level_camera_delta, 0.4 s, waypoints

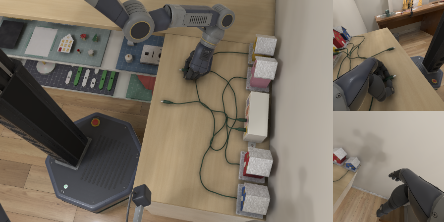R 3 639 -50, 0 100 0, 94 0 -33, 96, tips 15 -12 123, 21 106 124, 4 106 125, -13 107 122, -28 104 102. L 44 975 563, -43 90 4, 11 0 99, 2, tips 18 -32 107, 19 -56 109, 6 -43 74, -10 -40 66, -21 -39 59. Base. Camera 971, -2 92 39, 100 3 0

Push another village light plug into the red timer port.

R501500500 L500499500500500500498t500495497i501505496m500500497r500500497l501500497 B500500500
